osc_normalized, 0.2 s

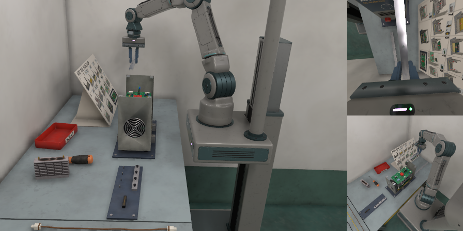R 440 -363 279, 0 1 -100, 100 0 0, 18. Base. Camera 320 1250 639, -6 -92 -38, -100 4 6

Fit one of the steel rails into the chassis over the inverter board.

[0.013, 0.196, 0.046, 0.000, 0.000, 0.000, 0.76, 0.000, 0.000, 0.000]
